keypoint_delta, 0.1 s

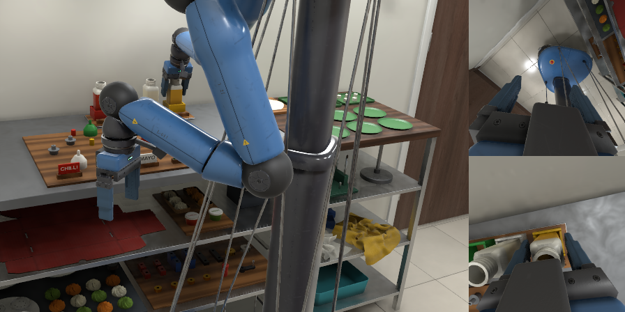R -182 590 2038, -16 94 30, 89 0 45, 66. L -201 559 1073, 0 100 0, 34 0 94, 94. Base. Camera 673, 3 38 93, 100 -7 0

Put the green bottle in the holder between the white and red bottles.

R503461490500499501500498502 L500500500 B500500500
